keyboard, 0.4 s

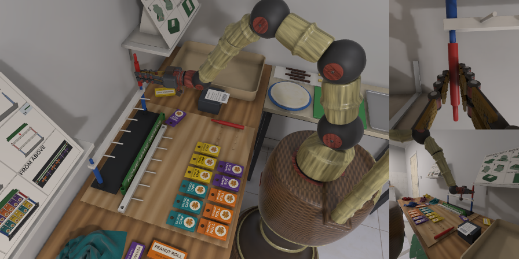R -214 787 985, -94 15 30, -30 0 -95, 19. Base. Camera 1832, 2 76 65, 100 -2 0

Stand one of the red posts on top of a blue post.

> f10 x18
